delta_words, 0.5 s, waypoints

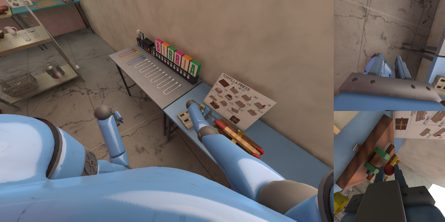R 364 748 391, 84 39 -38, 54 -71 46, 28. L -323 673 332, -8 97 22, 78 -8 62, 34. Base. Camera 870, 0 84 54, 100 0 0

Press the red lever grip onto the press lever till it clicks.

R left 12 up 5 away 6 tipaway 0 open 16 L right 0 B500500500
